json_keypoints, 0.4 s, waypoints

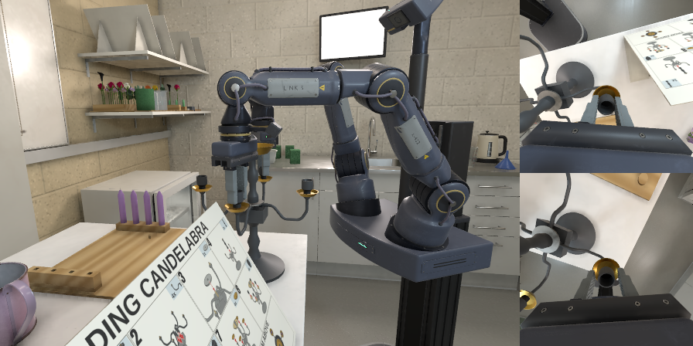R 460 -61 1150, 0 0 -100, 0 -100 0, 41. L 596 190 1149, 0 0 -100, 70 72 0, 28. Base. Camera 724 815 1330, -27 -94 -20, -96 28 -1
{"right": {"points": [460.8, -61.8, 1270.0, 460.4, -31.1, 1150.1, 460.4, -91.8, 1150.0]}, "left": {"points": [595.7, 190.1, 1268.8, 612.3, 206.8, 1148.7, 578.8, 172.2, 1148.9]}, "base": [0.0, 0.0, 0.000]}

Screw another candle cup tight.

{"right": {"points": [460.2, -62.2, 1269.5, 459.7, -42.1, 1149.6, 459.8, -81.8, 1149.5]}, "left": {"points": [595.9, 190.0, 1268.9, 602.8, 196.8, 1148.8, 588.9, 182.5, 1148.9]}, "base": [0.0, 0.1, 0.000]}
